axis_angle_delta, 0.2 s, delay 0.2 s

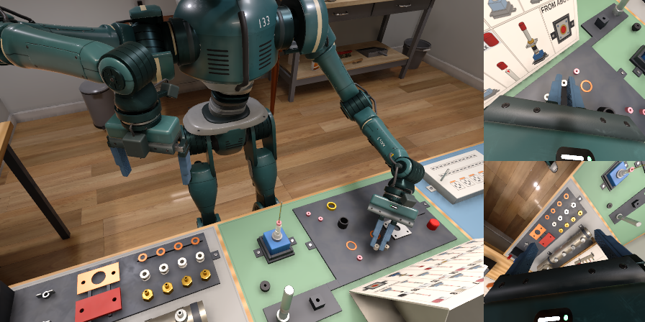R 399 -273 1142, 0 -1 -100, 50 86 -1, 110. L 551 227 847, 45 -55 -71, -78 -62 -2, 12. Base. Camera 829 -256 1539, -69 25 -68, 34 94 0

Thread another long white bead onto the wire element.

right position: 0.0 0.0 0.0
left position: -2.8 -4.8 6.4; rotation: -0.03 0.00 -1.00 10.5; gripper: 0.8
base: 0.0 0.0 0.0
